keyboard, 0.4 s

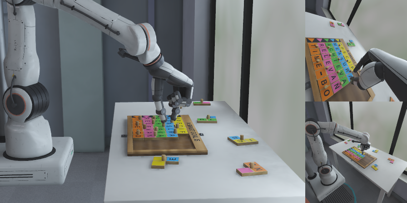R 53 364 1431, -1 100 2, 79 -1 61, 7, tips 21 46 177, 23 87 178, 8 61 105, -14 57 94, -30 56 84. Base. Camera 448, 0 22 98, 100 0 0

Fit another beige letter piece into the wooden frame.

> d95 r1 s10 e22 j1 x1
